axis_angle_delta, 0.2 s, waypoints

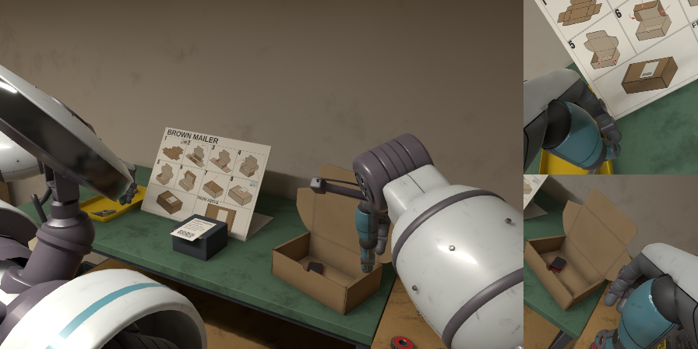R 556 -311 1085, 13 4 -99, 96 26 14, 36, tips 21 30 153, 30 86 155, 6 86 155. L 671 544 917, 2 -1 -100, -98 -20 -1, 0, tips 21 -52 153, 30 -67 154, 6 -66 153. Base. Camera -108 -527 1470, 77 53 -34, 58 -82 3

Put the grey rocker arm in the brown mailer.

right position: -0.1 0.0 0.0; gripper: 3.6; thumb: 0.0 0.0 0.0; index: 0.0 0.0 0.0; middle: 0.0 0.0 0.0
left position: -0.2 1.1 1.0; rotation: 0.00 0.00 1.00 6.7; gripper: 2.0; thumb: 0.0 1.6 0.0; index: 0.0 -1.3 0.0; middle: 0.0 -1.5 0.1
base: 0.0 0.0 0.0
